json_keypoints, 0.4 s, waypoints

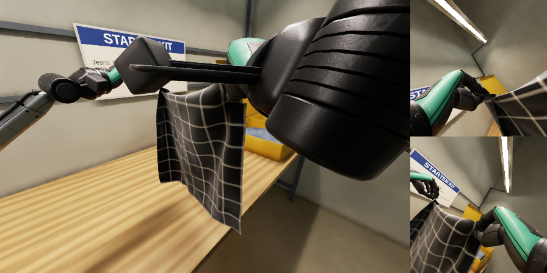R 450 -13 1279, 80 12 -59, 60 -1 80, 0, tips 14 45 122, 22 55 126, 4 53 124, -13 49 121, -27 51 109. L 633 202 1287, 73 -47 -50, -45 21 -87, 0, tips 15 -42 123, 21 -56 125, 4 -55 125, -13 -52 121, -28 -54 109. Base. Head 5 14. Camera 161 8 1313, 92 8 -38, 9 -100 -1
{"right": {"points": [354.4, -28.1, 1350.2, 444.3, -13.3, 1271.4, 456.2, -13.6, 1287.5], "thumb": [14.5, 44.7, 122.2], "index": [22.0, 54.7, 125.7], "middle": [3.9, 53.4, 124.0], "ring": [-12.8, 49.3, 121.5], "little": [-27.1, 50.9, 109.5]}, "left": {"points": [546.0, 258.4, 1346.5, 628.9, 203.7, 1278.4, 638.0, 199.5, 1295.7], "thumb": [15.4, -42.4, 122.9], "index": [21.2, -56.4, 124.8], "middle": [4.2, -55.3, 124.6], "ring": [-12.7, -52.1, 121.4], "little": [-27.7, -54.0, 109.2]}, "base": [0.0, 0.0, 0.000], "head": [0.086, 0.246]}

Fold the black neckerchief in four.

{"right": {"points": [354.0, -29.0, 1341.0, 443.0, -14.3, 1261.2, 455.1, -14.7, 1277.2], "thumb": [17.3, 58.4, 115.9], "index": [20.3, 41.8, 120.5], "middle": [4.4, 50.8, 122.6], "ring": [-12.8, 49.2, 121.5], "little": [-27.0, 50.9, 109.5]}, "left": {"points": [557.9, 271.5, 1341.6, 630.5, 207.2, 1270.2, 639.3, 201.2, 1287.3], "thumb": [15.6, -46.6, 121.4], "index": [20.9, -52.6, 123.5], "middle": [4.2, -55.1, 124.6], "ring": [-12.7, -52.0, 121.4]}}
